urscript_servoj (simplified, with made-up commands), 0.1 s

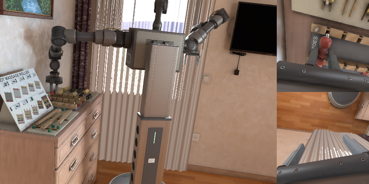R joints -12 132 2 133 -51 21 146, 344 -451 347, 0 0 -100, 0 100 0, 110. L joints 78 90 -116 92 -52 -1 -110, 277 665 65, 0 1 -100, -35 -94 -1, 27. Torso joints 893. Base. Camera -1693 612 601, 93 -28 -24, -26 -96 11
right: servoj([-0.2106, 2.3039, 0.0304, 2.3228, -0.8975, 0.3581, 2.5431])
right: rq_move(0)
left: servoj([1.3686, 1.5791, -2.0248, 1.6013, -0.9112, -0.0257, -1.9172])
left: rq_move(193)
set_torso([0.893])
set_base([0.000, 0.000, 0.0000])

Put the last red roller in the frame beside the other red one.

right: servoj([-0.2132, 2.3047, 0.0316, 2.3211, -0.8969, 0.3585, 2.5429])
left: servoj([1.3643, 1.5685, -2.0277, 1.5884, -0.9117, -0.0155, -1.9259])
left: rq_move(255)
set_base([0.000, 0.000, -0.0003])
